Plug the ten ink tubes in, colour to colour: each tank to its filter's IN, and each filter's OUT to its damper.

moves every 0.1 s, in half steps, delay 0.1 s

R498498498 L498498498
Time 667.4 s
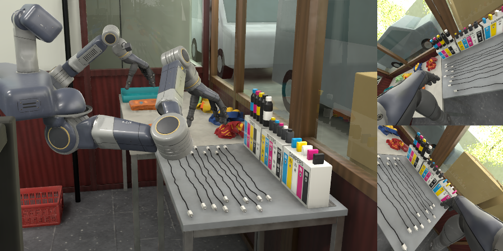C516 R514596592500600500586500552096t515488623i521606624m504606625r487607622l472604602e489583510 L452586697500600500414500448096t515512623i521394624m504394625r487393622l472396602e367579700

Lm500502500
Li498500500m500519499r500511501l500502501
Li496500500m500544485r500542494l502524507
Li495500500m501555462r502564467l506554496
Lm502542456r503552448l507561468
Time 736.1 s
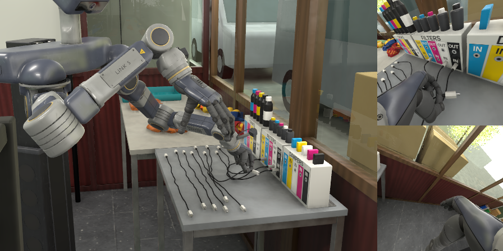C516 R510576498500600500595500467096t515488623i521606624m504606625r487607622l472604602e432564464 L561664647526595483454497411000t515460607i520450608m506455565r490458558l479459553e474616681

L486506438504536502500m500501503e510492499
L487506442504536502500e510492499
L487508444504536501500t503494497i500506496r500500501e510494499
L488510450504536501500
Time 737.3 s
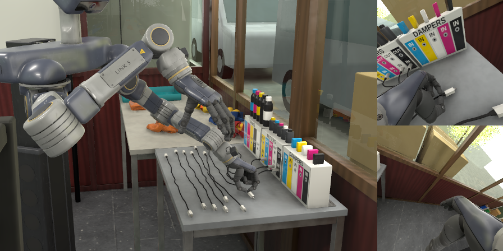C516 R510576498500600500595500467096t515488623i521606624m504606625r487607622l472604602e432564464 L556671621509597479407500464000t515464610i519445612m506457568r490459561l479460555e477611684

Lt503496490i501505490r500500502l500500502
Lt502502492i500496492r500500502
Lt498517505i498480508r500500502l500501501
Lt498519514i498480516
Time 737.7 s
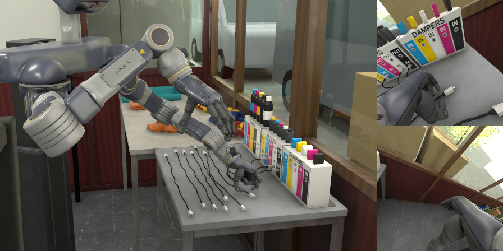C516 R510576498500600500595500467096t515488623i521606624m504606625r487607622l472604602e432564464 L556671621508597479406501466016t517475607i517431608m506456574r490459564l478460559e477611684

Lt499515514r500501501
Lt500508508r500501501l501500500
hold
hold
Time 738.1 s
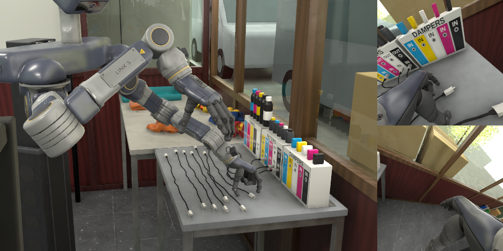C516 R510576498500600500595500467096t515488623i521606624m504606625r487607622l472604602e432564464 L556671621508597479406501466046t515495622i515410624m506456574r490459565l478461560e477611684

hold
L498494502
L498486500
L498474500
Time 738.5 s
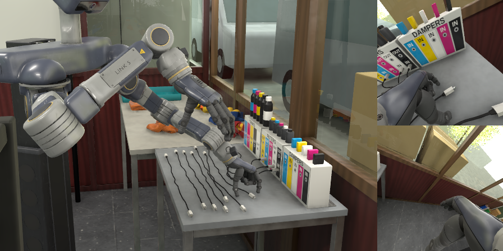C516 R510576498500600500595500467096t515488623i521606624m504606625r487607622l472604602e432564464 L556671621508597479406500466047t515496623i515411624m506456574r490460566l479461559e477611684

L498464500
L498458502
L498458500e513478508
L498458500
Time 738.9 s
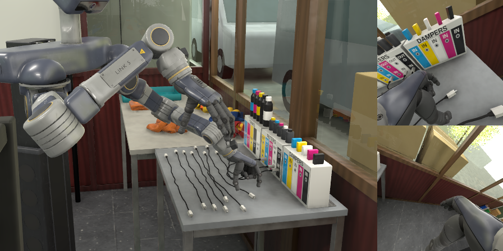C516 R510576498500600500595500467096t515488623i521606624m504606625r487607622l472604602e432564464 L556664621508597479406501465047t515496623i515411624m506456574r490460566l479461559e477609685

L498456500
L498458500
L498458500
L498464500
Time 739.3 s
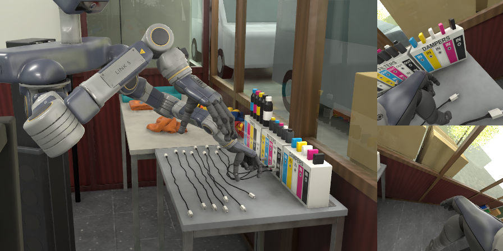C516 R510576498500600500595500467096t515488623i521606624m504606625r487607622l472604602e432564464 L556655621508597479406501465047t515496623i515411624m506456574r490460566l479461559e479605687

L500472502e510482503
L498482500
hold
hold
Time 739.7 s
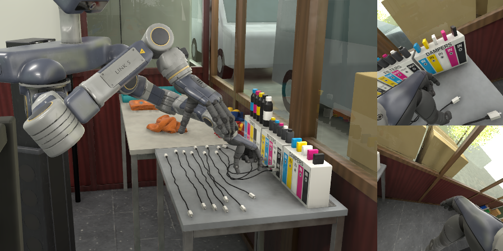C516 R510576498500600500595500467096t515488623i521606624m504606625r487607622l472604602e432564464 L556649621508597479406501465047t515496623i515411624m506456574r490460566l479461559e481602688

Lt500498498i500504494
Lt501492491i501512483
Lt501488484i501511484
Lt501489486i501509490
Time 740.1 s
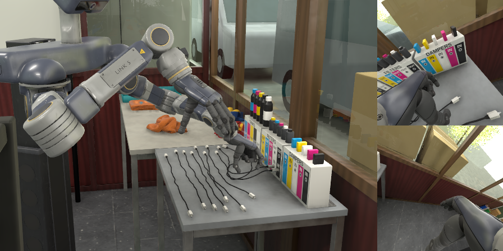C516 R510576498500600500595500467096t515488623i521606624m504606625r487607622l472604602e432564464 L556649621508597479406500466036t516490618i516421613m506456574r490460566l479461559e481602688

Lt500491491i501509498
Lt500491497i501512500
Lt501489499i501511500
Li501505500
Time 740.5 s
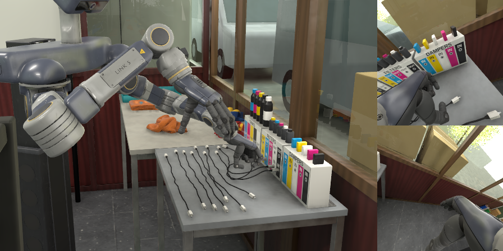C516 R510576498500600500595500467096t515488623i521606624m504606625r487607622l472604602e432564464 L556649621508597479406500465018t516477606i517433608m506456574r490460566l479461559e481602688

Lt501494500i500503500
Lt500499500i500501500
Lt500500498i502508497m500500499r500500499l500500499
Lt500501500i500501500m500500501r500500501l500500501
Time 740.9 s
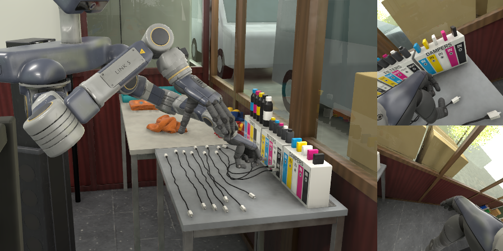C516 R510576498500600500595500467096t515488623i521606624m504606625r487607622l472604602e432564464 L556649621508597479406500465009t517470606i518437608m506456574r490460566l479461559e481602688

Lt501496498i501505498m500500499r500500499l500500499
Lt500498501i499497501m500500501r500500501l500500501
hold
hold
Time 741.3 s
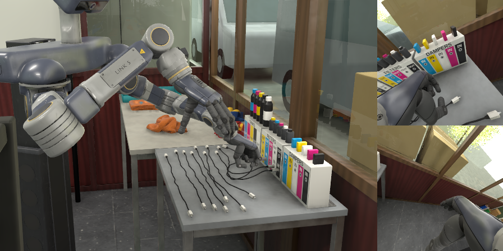C516 R510576498500600500595500467096t515488623i521606624m504606625r487607622l472604602e432564464 L556649621508597479406500465005t518468606i518440607m506457574r490460566l479461559e481602688

L497512506494496497500
L496528512486494496500
L496552516485492494500
L496568518485492494500e452544498
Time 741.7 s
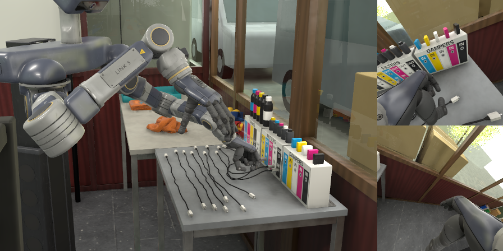C516 R510576498500600500595500467096t515488623i521606624m504606625r487607622l472604602e432564464 L556653623511596473407500463006t518468606i518438607m506457575r490460566l479461560e477605688

L494566511487494494500e460536495
L495550505491496495500
L498530502
L498512502
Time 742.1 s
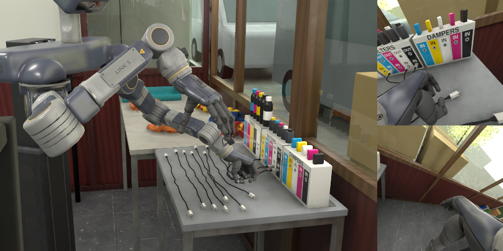C516 R510576498500600500595500467096t515488623i521606624m504606625r487607622l472604602e432564464 L555666624515593466409500459006t518468606i518438607m506457575r490460566l479461560e468613688

L498502502
hold
hold
L504514484500498500500
L510528471498496500500
